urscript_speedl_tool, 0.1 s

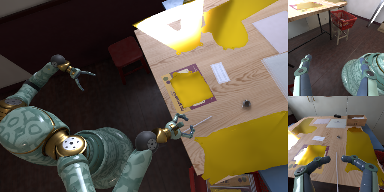R 81 557 124, 80 44 42, 46 0 -89, 17, tips 0 -14 85, 0 14 85. L -392 728 390, 72 54 -44, -53 0 -85, 83, tips 0 50 96, 0 -49 97. Camera 1521, -12 92 37, 99 13 0

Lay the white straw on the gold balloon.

speedl(in_tool([-0.082, 0.003, 0.040, 0.00, 0.00, 0.00]), a=5) # right
rq_move(203) # right
set_thumb([0.000, 0.000, 0.000]) # right
set_index([0.000, 0.000, 0.000]) # right
speedl(in_tool([-0.076, 0.000, 0.048, 0.00, 0.00, 0.00]), a=5) # left
rq_move(0) # left
set_thumb([0.000, 0.000, 0.000]) # left
set_index([0.000, 0.000, 0.000]) # left
